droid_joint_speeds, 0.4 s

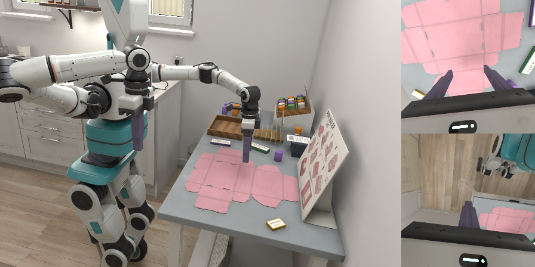R joints 8 117 22 124 -51 97 -140, 285 -335 1137, 0 0 -100, 0 100 0, 0. L joints 97 10 -98 59 -84 84 -132, 593 64 966, 8 0 -100, 0 100 0, 96. Torso joints 374. Base. Camera 623 -1055 1554, -19 89 -42, 97 24 7

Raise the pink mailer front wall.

[0.00, 0.00, 0.00, 0.00, 0.00, 0.00, 0.00, 1.00, -0.11, -0.13, -0.02, -0.42, -0.04, -0.08, -0.28, 0.25, 0.000, 0.000, 0.000, 0.000]
